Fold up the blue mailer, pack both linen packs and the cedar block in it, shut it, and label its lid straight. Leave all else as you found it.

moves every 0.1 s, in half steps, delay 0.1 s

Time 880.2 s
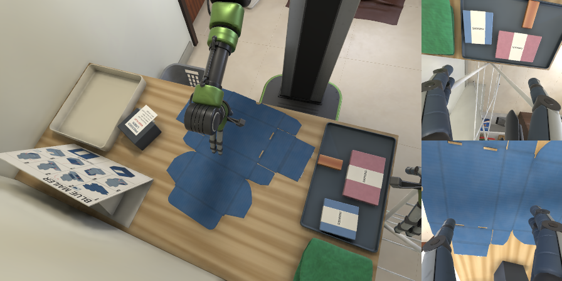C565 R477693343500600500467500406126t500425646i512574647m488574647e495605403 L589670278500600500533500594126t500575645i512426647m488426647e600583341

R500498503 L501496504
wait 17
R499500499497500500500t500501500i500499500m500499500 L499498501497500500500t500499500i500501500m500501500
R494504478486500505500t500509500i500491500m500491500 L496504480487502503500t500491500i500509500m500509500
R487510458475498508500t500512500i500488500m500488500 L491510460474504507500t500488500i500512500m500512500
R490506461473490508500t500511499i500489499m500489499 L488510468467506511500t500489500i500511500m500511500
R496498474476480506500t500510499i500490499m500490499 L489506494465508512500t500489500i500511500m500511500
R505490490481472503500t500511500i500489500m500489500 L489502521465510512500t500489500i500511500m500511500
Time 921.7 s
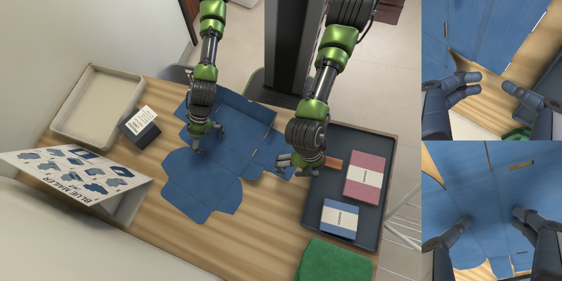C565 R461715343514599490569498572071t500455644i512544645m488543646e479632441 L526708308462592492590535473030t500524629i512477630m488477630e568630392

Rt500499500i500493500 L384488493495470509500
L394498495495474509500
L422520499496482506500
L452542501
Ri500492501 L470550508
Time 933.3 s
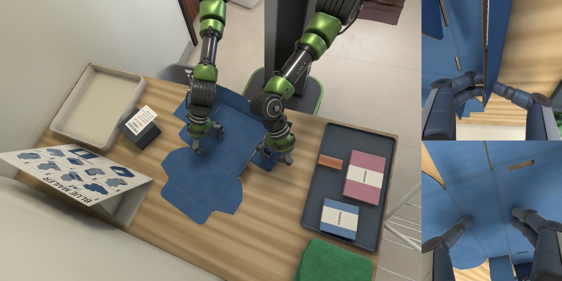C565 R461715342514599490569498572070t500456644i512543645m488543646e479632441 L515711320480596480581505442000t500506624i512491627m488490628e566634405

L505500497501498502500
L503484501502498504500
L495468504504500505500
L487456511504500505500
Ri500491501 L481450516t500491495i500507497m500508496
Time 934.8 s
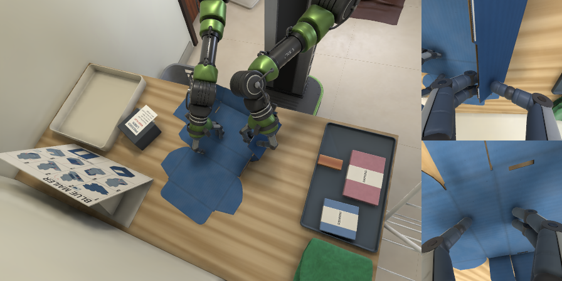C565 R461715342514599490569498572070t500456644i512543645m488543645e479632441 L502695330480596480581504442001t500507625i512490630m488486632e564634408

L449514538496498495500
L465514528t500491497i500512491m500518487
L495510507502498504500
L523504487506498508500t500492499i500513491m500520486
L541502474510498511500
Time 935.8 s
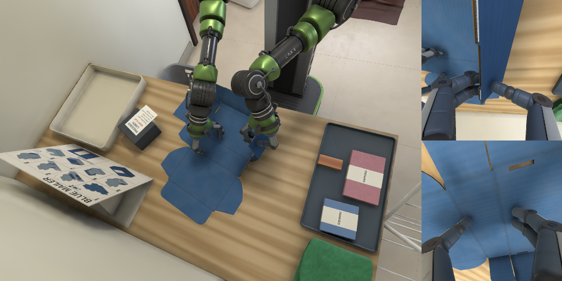C565 R461715342514599490569497572070t500456644i512543645m488543645e479632441 L504694328478596482581507442000t500507626i512491630m488488631e564634408

Rt500503501 L524510484i500510493m500514489
hold
hold
hold
hold
Rt500505495i500492494m500496494 Lt500493497i500507495m500510493
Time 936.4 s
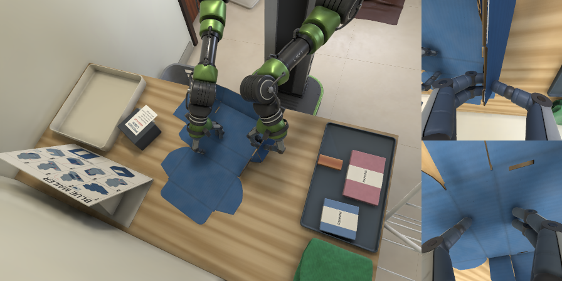C565 R461715342514599490569498572070t500456644i512543645m488543645e479632441 L508695326477596483581510442000t500507626i512492629m488490629e566635407

Rt500512485i500487485m500488485 L499502503t500498499i500502499m500504498
Rt500513486m500489486 Lt500501500i500499500m500499500
R503508507t500513491i500492492m500490492 L499498503t500502500i500498500m500498500
R503480505t500506498i500497499m500496499 Lt500503500i500497499m500497499
R505458506500502500500t500510495i500493497m500493497 L502490504t500504500i500496499m500496499
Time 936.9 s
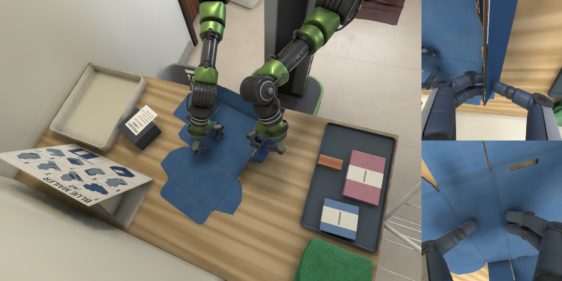C565 R461718343514599491569497572043t500469630i512529631m488530631e479632441 L508695326477596483581510443001t500508626i512491629m488488630e566635408

R505442506t500503499i500496499m500496499 L501470502t500515502i500488501m500488500
R505438506500504500500t500506498i500495498m500495498 L501446502t500522503i500480502m500481503
R504436505t500512495i500490497m500490497 L500428500t500527514i500474513m500475514
R502440504499506498500t500501500i500499500m500499500 L502422504500494504500t500522516i500482514m500483514
R491458509499520494500t500496503i500502502m500502502 L511436513499460521500i500490510
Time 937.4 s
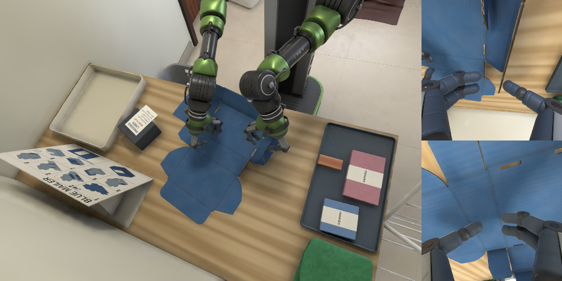C565 R462708344514598490570497571024t500480626i512521629m488521629e480634445 L508689326476596483581510443044t500531633i512471634m488469635e567635408

R479478512501538488500 L519456526497422541500i500494505m500496504
R468494517499552485500 L527472538498390556500
R464502517499560483500 L530480543497376563500m500498501
R462504518498562481500 L528482544500370564500
R462506518498562481500 L524484546502370564500
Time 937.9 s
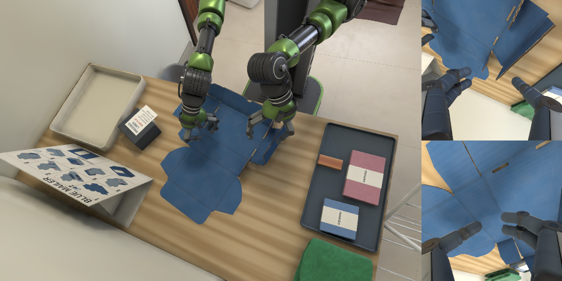C565 R458704346519597486585491553029t500476629i512523631m488523631e479634447 L511679330464587467593533486070t500544644i512457645m488457645e572637414

R460506519499562483500 L513486547505370562500
R460508519499562483500 L504488549508370558500
R462508518498564486500 L492490548512370554500
R463508520498564486500 L482494546518370551500
R463506520498564486500 L472498542524370546500
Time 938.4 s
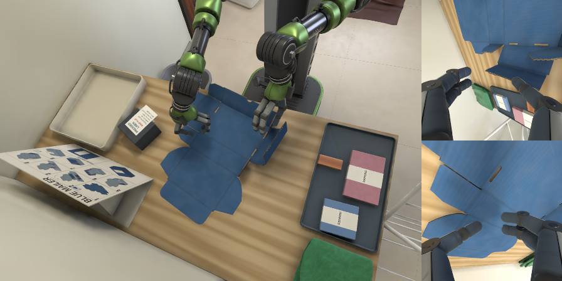C565 R450705349522594474597480509029t500476629i512523631m488523631e477634447 L512676339476574438544566561070t500544644i512457645m488457645e579638422

R463506520498564486500 L465500539528368544500
R463506520498564487500 L461502534532368544500
R462506518497564488500 L460504532536366543500
R462506518497564488500 L461506530538366542500
R465506519497564488500 L463510529541364540500
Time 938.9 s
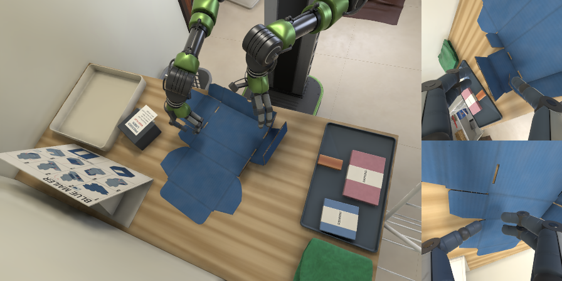C565 R443706352518592465592471472029t500476629i512523631m488523631e476634447 L507676345504582443468555577070t500544644i512457645m488457645e575637418

R465506519497564488500 L465516528543364539500
R465506519497566490500 L469524524546362540500
R465506519497566490500 L474530519548362539500
R467506518497564490500 L478536515549362538500
R467506518497564490500 L483540510551364538500
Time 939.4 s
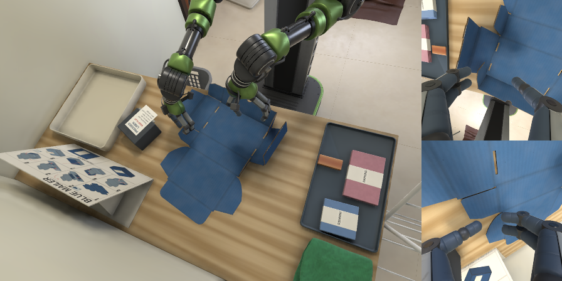C565 R435708355506590456566463434029t500476629i512523631m488523631e474634447 L500681351516598486403519517070t500544644i512457645m488457645e571636414

R466506516498562492500 L486546509551372538500
R476504514499546494500 L492566506538406528500
L495586504521444516500
L499602503
L501610502
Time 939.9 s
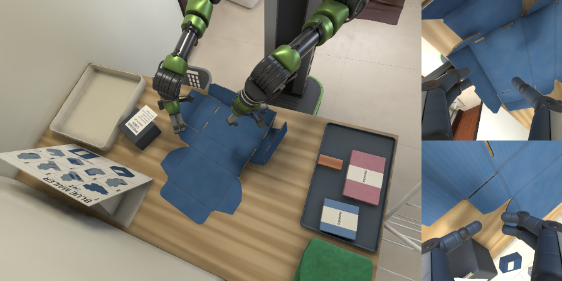C565 R429709358496589455539460417029t500476629i512523631m488523631e472633446 L497693352496598518412504454070t500544644i512457645m488457645e573637415

L501610502
L501604502
L501584502
L504562503
L504542503
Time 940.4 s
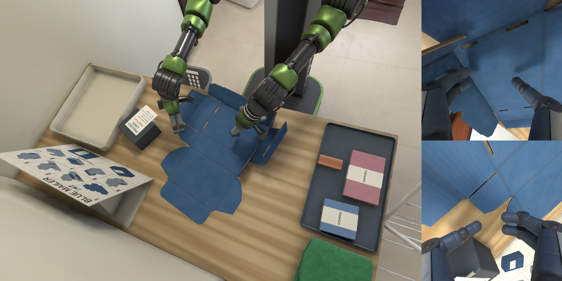C565 R429709358496589455539460417029t500476629i512523631m488523631e472633446 L497712353495598518412505452070t500544644i512457645m488457645e572637413

L504532503
L504526503
Lt500502501
L506524504t500503501
Lt500504501
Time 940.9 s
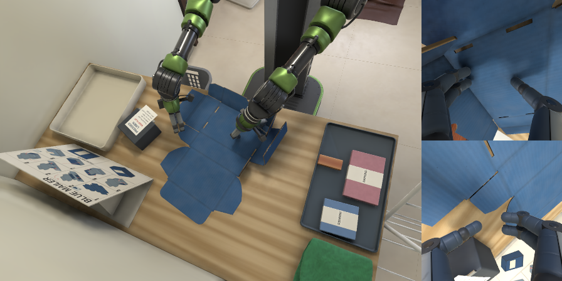C565 R429709358496589455539460417029t500476629i512523631m488523631e472633445 L496715352493598516412502452068t500542644i512456644m488457645e571636412

Lt500505501i500502501
Li500503502
Lt500506501
Lt500507501
R500500496 Li500503502
R502500495 Li500503502
L506524504504500498500t500508502i500503502
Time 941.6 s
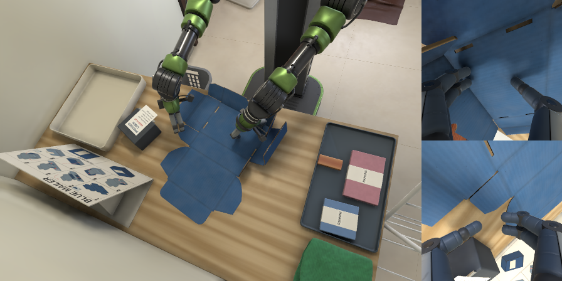C565 R429709358496589455539460417029t500476629i512523631m488523631e472633445 L496715352494598516412503452068t500542644i512456645m488457645e571636412

hold
Li500503502
Lt500509501
Li500503502
R498502496 Lt500509501
R498514496 Lt500510500i500503501
R496536497
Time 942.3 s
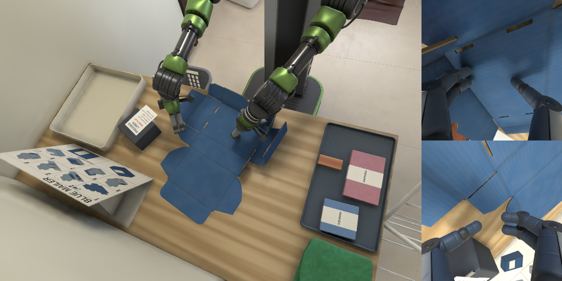C565 R430709358496589455539460417029t500476629i512523631m488523631e472633445 L496715352494598517412502452068t500542644i512457645m488457645e571636412

R497552499500498500500 Li500503501
R499552498 Lt500510500
R502540495
R506524490 Lt500510501
R511514490
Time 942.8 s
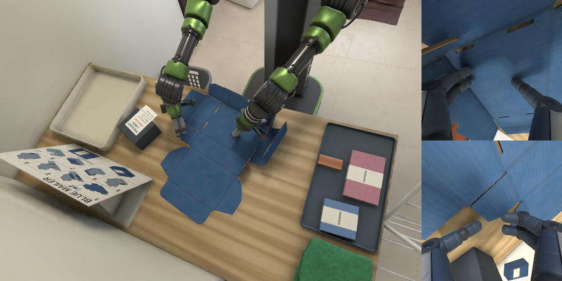C565 R429716357496589455540460417029t500476629i512523631m488523631e471632442 L497715352494598517412503452069t500543644i512458645m488457645e571636412

R515506489 Lt500511501
R514504491
hold
hold
Li500502502
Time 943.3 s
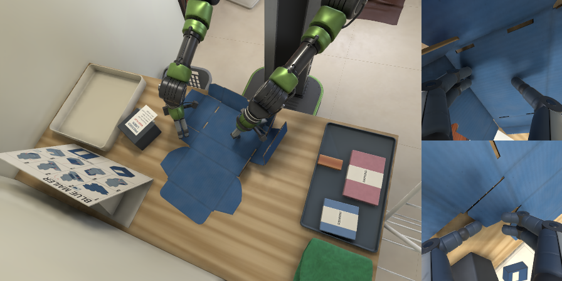C565 R431717356496589455540460417030t500476629i512523631m488523631e471631441 L497715352494598517412502452069t500543644i512458645m488457645e571636412

Rt500500501
Lt500512500i500501501
R505506496
Li500501501
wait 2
R505502496
R505498496
R506496495t500501501
R505494496
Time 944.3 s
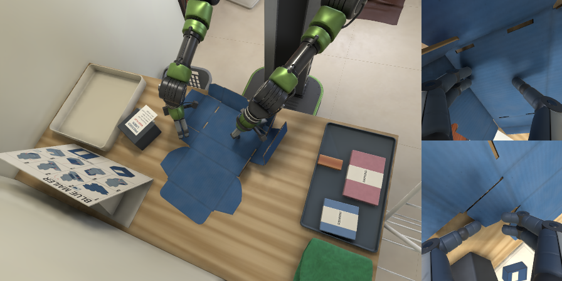C565 R431717356496589455540460417031t500475630i512523631m488523631e471631441 L496715352494598517413502452070t500544644i512457645m488457645e571636412

R500494500 Li500500502
R493498503t500503499
R494506505t500504499
R495512503t500503499
R501512497t500501499 Lt500509501
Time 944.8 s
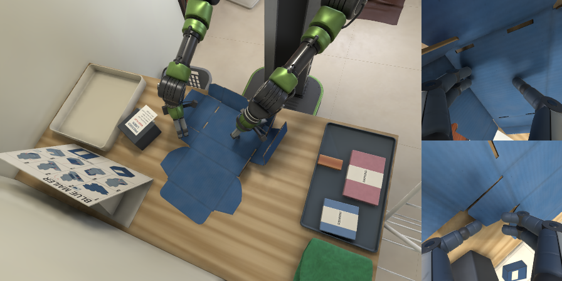C565 R431716356496589455540460417029t500477630i512523631m488523631e471632442 L496715352494598517413503451071t500545644i512457645m488457645e571636412

R505508493t500499499
R509506491
R513504489t500499500
R512498492
R512490492
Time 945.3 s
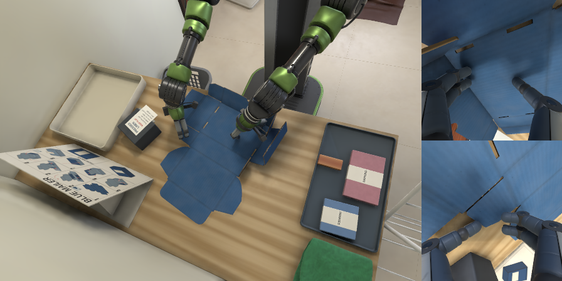C565 R431717356496589455540460417031t500475629i512523631m488523631e471631441 L496715352494598516413502451070t500545644i512457645m488457645e571636412

R513480494 Lt500509500
R514470491t500503500
R519458489t500505499
R526450485t500506498
R536448478t500508498
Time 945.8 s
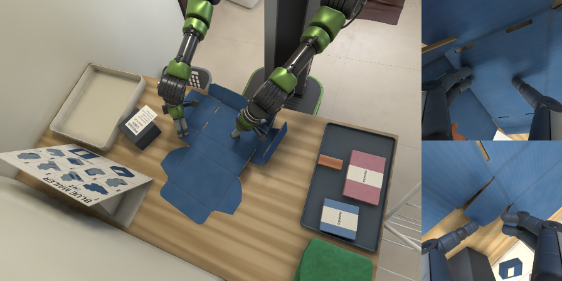C565 R432712355496589455540460417034t500471631i512523631m488523631e472632442 L496715352494598516413503451070t500544644i512456645m488457645e571636412

R546452471t500508497
R554462465t500509497
R561472460 Li500502501
R563486456
R561498455t500500502 Li500501501
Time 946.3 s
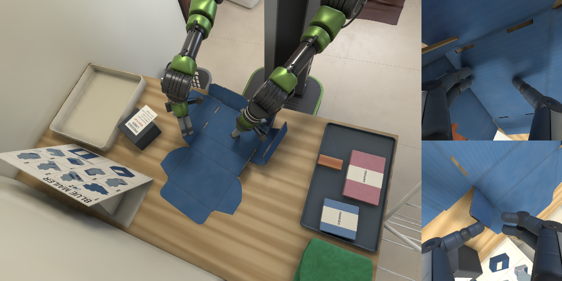C565 R441702350496589455540460417024t500481626i512523631m488523631e474632441 L496715352494598516413503451071t500545644i512457645m488457645e571636412

R559508456t500498503
R554512459t500498503 Lt500507501
R549526463t500497502
R543538469t500497501
R531546476
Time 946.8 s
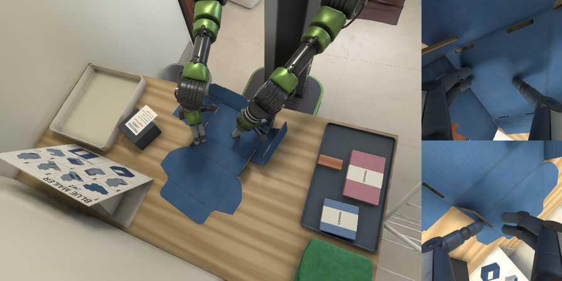C565 R452705341496589455540460417028t500478630i512523631m488523631e477629434 L496715352493598517413502451071t500545644i512457645m488457645e571636412

R521548483t500498500
R511548490t500498500
R505540496 Lt500507501
R498508501
R493470503
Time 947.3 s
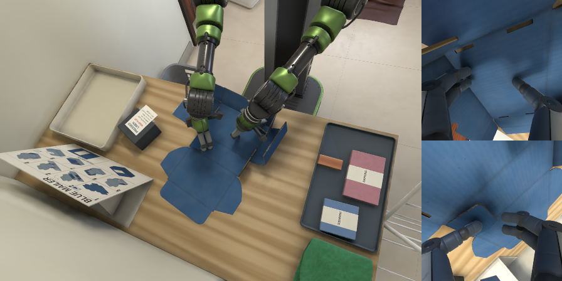C565 R455713340496589455540460417029t500476630i512523631m488523631e477627430 L496715352493598517413502451070t500545644i512457645m488457645e571636412

R488438517499504498500
R483420530497508495500 Lt500507500
R480412547497514493500
R480412560494518492500
R488432586491524491500
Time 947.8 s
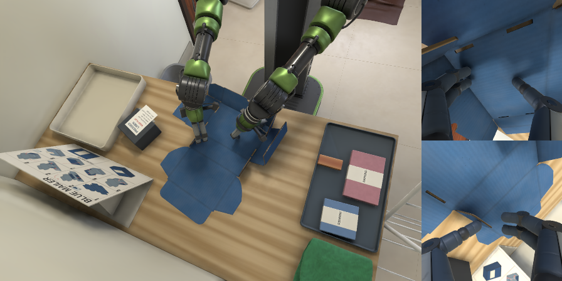C565 R452699346496588453534457416030t500475630i512523631m488523631e478632440 L496715352493598517413502451070t500544644i512457645m488457645e571636412

R495458611487530491500t500501500
R505480631484534490500 Li500502502
R512492641484536490500
R519498642483536488500
R529504639485536487500 Lt500506501
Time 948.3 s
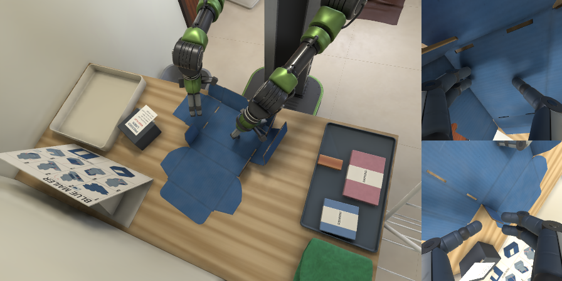C565 R453693370491584446512447416029t500476630i512523631m488523631e483638467 L496715352494598517413503451070t500545644i512457645m488457645e571636412

R542510635485536487500
R553516630487534486500
R562520625487532486500
R564520616489530485500
R549516585492522488500
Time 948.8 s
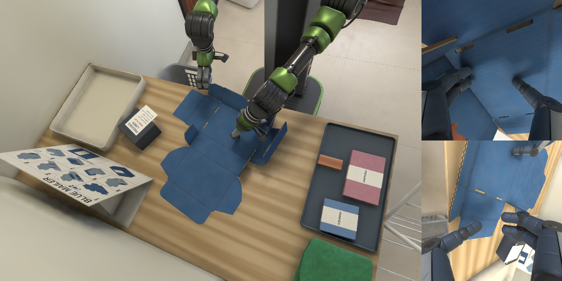C565 R463695395485579441488439421029t500476630i512523631m488523631e491635497 L496715352494598517413503451070t500545644i512457645m488457645e571636412

hold
Lt500505501
hold
R499502498
hold
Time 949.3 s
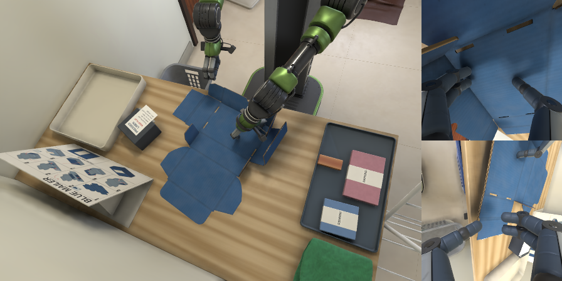C565 R466696401484579440482438423029t500476630i512523631m488523631e492633504 L496715352494598517413503451070t500545644i512457645m488457645e571636412

R498506496
R492530493
R488558488
R480576481 Lt500505500
R475576472
R471564463501494502500 Li500502501
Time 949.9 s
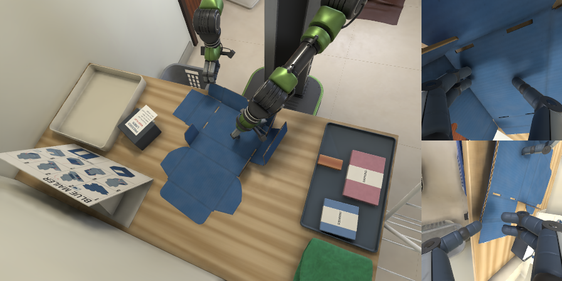C565 R465703400484579440482438423029t500476630i512523631m488523631e492634502 L496715352494598517413503451070t500545644i512457645m488457645e571636412

R469550453503484505500 Lt500504501
R472530442506464513500
R479514433509444520500
R491498426511426528500
R504490425511412532500
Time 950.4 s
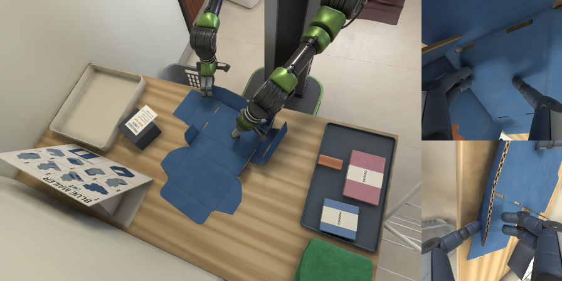C565 R460712392489579440497439420029t500476630i512523631m488523631e490637490 L496715352494598517413503451070t500544644i512457645m488457645e571636412

R521482428507404534500t500500499
R534480433504402536500
R549482441505410533500
R561486447505424529500
R570494456511448523500
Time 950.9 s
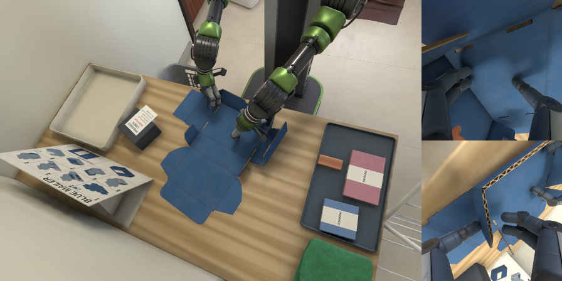C565 R464709379508582443556449435030t500475629i512523631m488523631e486638481 L496715352494598517413502451070t500544644i512456645m488457645e571636412

R577504466515468517500 Li500503501
R581508484518484514500 Lt500504500
R580508500516494510500t500501500
R571508515512498506500
R555504522
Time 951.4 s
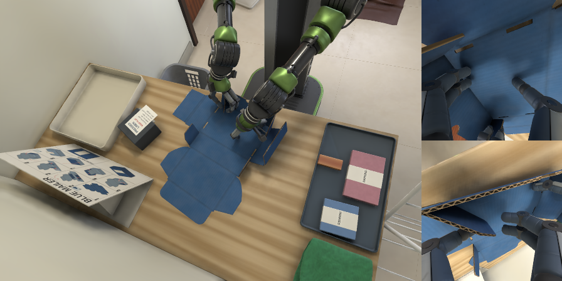C565 R479709373510588453576463447030t500475629i512523631m488523631e485638474 L496715352494598517413503451070t500544644i512456645m488457645e571636412

R521498512502500499500 Lt500504501
R484490494499500498500
R457480480496500497500 Li500504501
R444472476494500496500
R444460485491502495500
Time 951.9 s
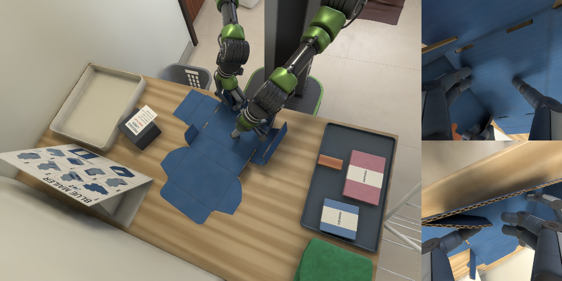C565 R482708375509589455577465447029t500476629i512523631m488523631e485638475 L496715352494598517413503451070t500544644i512456645m488457645e571636412

R446446495490502494500 Li500504502
R451438504488504494500
R456436505488502493500
R469454506491502495500
R481472502
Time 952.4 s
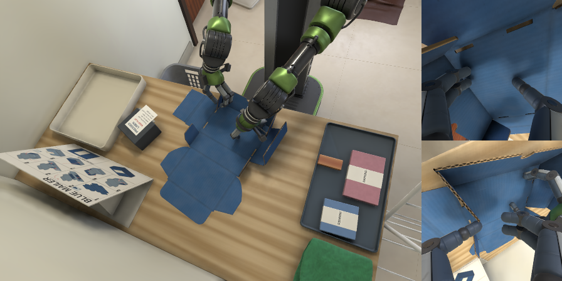C565 R472698373512585449574458448029t500476629i512523631m488523631e485638478 L496715352494598517413503451070t500544644i512457645m488457645e571636412

Lt500504502
hold
Lt500504501
Lt500504501
Li500505501
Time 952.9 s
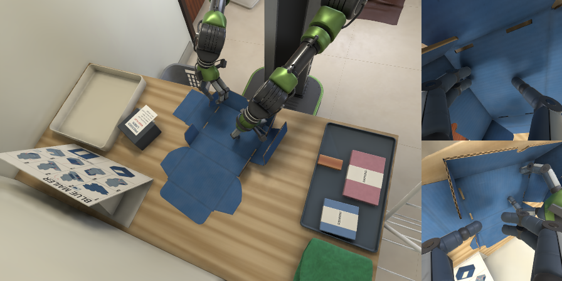C565 R470694374513584447574456449029t500476629i512523631m488523631e485638480 L496715352493598517413502451070t500544645i512456645m488457645e571636412

hold
R498502496
R498504496 Lt500504500
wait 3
R459500515506506499500
R418498533511512499500 Lt500503501
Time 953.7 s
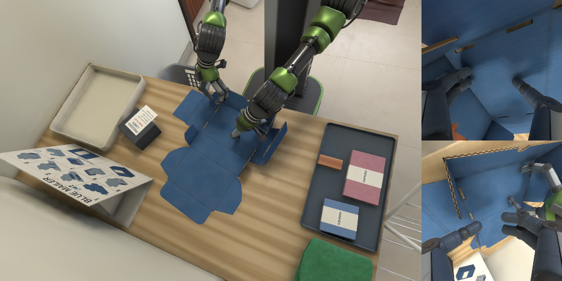C565 R470695374513584447574456449029t500476629i512523631m488523631e485638480 L496715352494598517413503451070t500545644i512457645m488457645e571636412

R385496546515518499500
R371498550517518499500
R367502550517520499500 Li500505501
R364510545517518499500
R367528532517518499500
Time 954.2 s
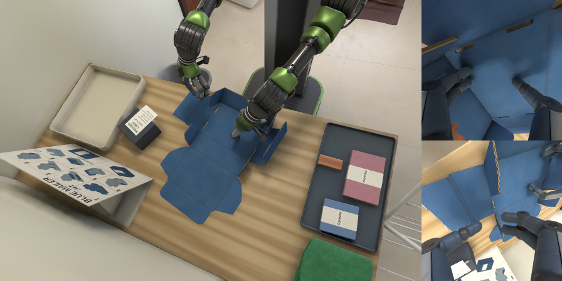C565 R450694382509588453568460439029t500476629i512523631m488523631e486638478 L496715352494598517413503451070t500544644i512457645m488457645e571636412

R374550514517516499500
R387574492515514495500
R406592474513512494500
R438596472 Lt500502501
R468590480
